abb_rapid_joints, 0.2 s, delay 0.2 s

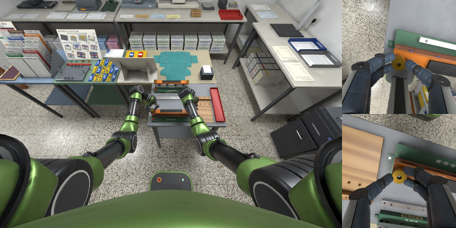R joints -14 25 65 -39 -86 -96, 626 -150 127, -2 1 -100, -36 93 2, 18, tips 0 -19 145, 12 17 147, -12 15 146. L joints 0 25 65 39 -86 95, 626 154 127, -1 1 -100, 12 -99 -1, 18, tips 0 19 145, 12 -15 146, -12 -16 146. Torso joints 832. Base. Camera 104 0 961, 50 0 -87, 1 -100 0
T_ROB_R: MoveAbsJ [-14.5,25.4,64.6,-39.0,-86.2,-95.6], vmax, fine, tool0;
T_ROB_R: g_MoveTo 17.5;
T_ROB_R: Set_thumb [0.0,-18.7,145.2];
T_ROB_R: Set_index [11.5,16.8,146.8];
T_ROB_R: Set_middle [-11.5,15.0,145.7];
T_ROB_L: MoveAbsJ [0.1,25.0,65.1,39.2,-86.0,95.4], vmax, fine, tool0;
T_ROB_L: g_MoveTo 17.8;
T_ROB_L: Set_thumb [0.0,19.3,144.5];
T_ROB_L: Set_index [11.5,-14.5,146.2];
T_ROB_L: Set_middle [-11.5,-16.5,146.1];
Set_torso [832.4];
Set_base [0.0,0.0,0.0];

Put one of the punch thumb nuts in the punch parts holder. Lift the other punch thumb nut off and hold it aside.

T_ROB_R: MoveAbsJ [-10.5,15.8,78.9,-17.3,-58.3,-152.6], vmax, fine, tool0;
T_ROB_R: g_MoveTo 2.8;
T_ROB_R: Set_thumb [0.0,-2.3,138.9];
T_ROB_R: Set_index [11.5,4.2,142.5];
T_ROB_R: Set_middle [-11.5,6.2,142.9];
T_ROB_L: MoveAbsJ [-4.1,15.4,79.3,17.1,-58.2,152.8], vmax, fine, tool0;
T_ROB_L: g_MoveTo 2.9;
T_ROB_L: Set_thumb [0.0,4.9,139.2];
T_ROB_L: Set_index [11.5,-3.6,142.1];
T_ROB_L: Set_middle [-11.5,-5.5,142.6];
Set_base [-0.1,-0.1,0.0];
